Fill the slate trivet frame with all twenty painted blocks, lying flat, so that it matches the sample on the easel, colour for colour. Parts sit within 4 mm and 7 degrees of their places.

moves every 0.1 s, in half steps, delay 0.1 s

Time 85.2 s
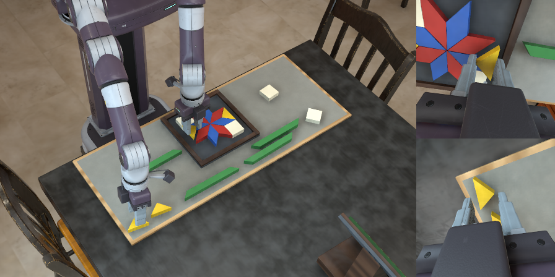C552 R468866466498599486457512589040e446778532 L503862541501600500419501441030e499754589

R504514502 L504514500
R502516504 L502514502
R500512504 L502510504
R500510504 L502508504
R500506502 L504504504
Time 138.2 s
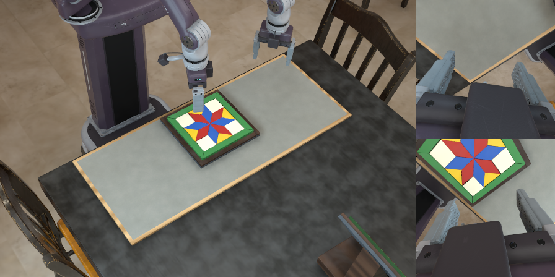C552 R505832546503600498513497401094e463726575 L565844599500600500403500525093e536728625

R473508530504524502500
R482510521502516502500
R491510511
R496510506502502500500
hold
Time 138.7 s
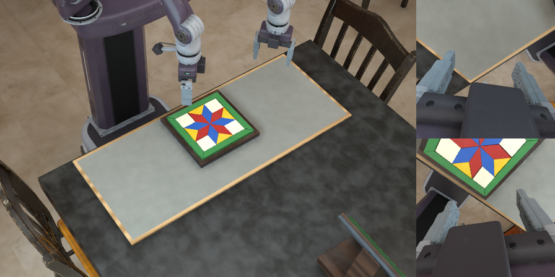C552 R500833553500600500494500400094e461723578 L565844599500600500403500525093e536728625

R498500502
hold
hold
hold
hold
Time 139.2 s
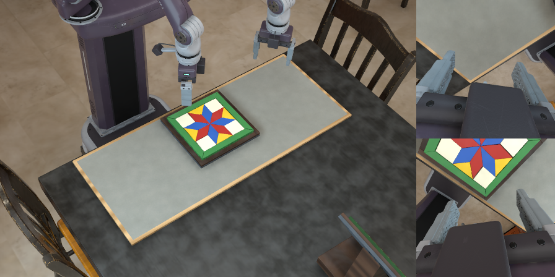C552 R500833553500600500493500400094e461723578 L565844599500600500403500525093e536728625

hold
hold
hold
hold
hold
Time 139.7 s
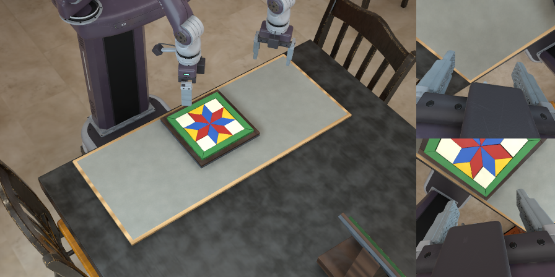C552 R500833553500600500493500400094e461723578 L565844599500600500403500525093e536728625

done
